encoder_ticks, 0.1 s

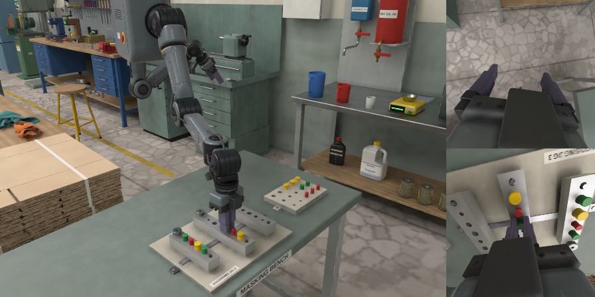R joints -2 26 95 63 0 -89 -23, -1 -786 884, 0 -1 -100, -95 -32 0, 14. L joints -9 -5 4 135 -45 -92 38, 430 201 1084, 57 0 -83, 0 -100 0, 94. Torso joints 577. Base. Camera -405 -1616 1526, 40 83 -39, 90 -44 -2
2024,2347,3127,2759,2049,1040,1783,14,1942,1987,2095,3586,1536,1004,2486,94,577,0,0,2048

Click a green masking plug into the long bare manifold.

2025,2329,3125,2754,2049,1059,1783,0,1943,1981,2102,3588,1537,1003,2474,94,577,0,0,2048
